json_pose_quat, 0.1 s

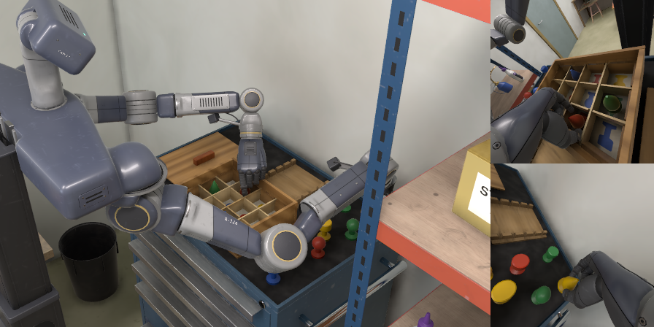R 673 -326 95, 2 1 -100, 85 53 2, 13, tips 15 28 125, 15 68 126, 7 44 66, -10 41 58, -21 40 53. L 517 -27 48, 1 2 -100, 65 76 2, 22, tips 14 -22 125, 15 -74 126, 6 -45 64, -10 -41 57, -21 -41 52. Base. Camera -350 -1043 1090, 53 62 -58, 76 -65 0
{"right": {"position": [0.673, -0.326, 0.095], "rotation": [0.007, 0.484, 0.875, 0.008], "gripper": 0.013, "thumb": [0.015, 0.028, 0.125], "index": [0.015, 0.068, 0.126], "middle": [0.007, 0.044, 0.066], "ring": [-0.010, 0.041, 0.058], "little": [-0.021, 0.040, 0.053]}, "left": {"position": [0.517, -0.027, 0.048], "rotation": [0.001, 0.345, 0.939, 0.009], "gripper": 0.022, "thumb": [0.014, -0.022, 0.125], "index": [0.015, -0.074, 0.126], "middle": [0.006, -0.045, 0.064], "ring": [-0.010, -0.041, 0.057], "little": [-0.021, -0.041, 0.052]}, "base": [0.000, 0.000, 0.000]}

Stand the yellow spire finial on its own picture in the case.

{"right": {"position": [0.638, -0.305, 0.126], "rotation": [0.006, 0.465, 0.885, 0.008], "gripper": 0.000, "thumb": [0.016, 0.037, 0.123], "index": [0.016, 0.059, 0.124], "middle": [0.007, 0.044, 0.064], "little": [-0.021, 0.041, 0.052]}, "left": {"position": [0.517, -0.027, 0.071], "rotation": [0.004, 0.341, 0.940, 0.008], "gripper": 0.029, "thumb": [0.016, -0.017, 0.125], "index": [0.014, -0.078, 0.126], "ring": [-0.010, -0.041, 0.058]}}
